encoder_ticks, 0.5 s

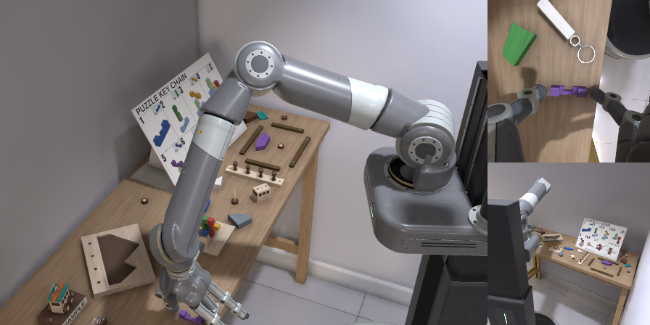R joints 11 67 45 96 133 -65 104, 570 167 30, -5 -15 -99, -94 35 -1, 68, tips 0 -47 176, 30 123 159, 0 45 178, -30 123 159. Torso joints 871. Base. Camera 408 1078 1164, 3 -80 -60, -100 -4 0
2173,2808,2555,3143,3556,1310,3228,68,0,-47,176,30,123,159,0,45,178,-30,123,159,871,0,0,2048

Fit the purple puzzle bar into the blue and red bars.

2382,2817,2624,3294,3348,1598,3148,69,0,-48,176,30,124,158,0,45,178,-30,125,157,871,0,0,2048
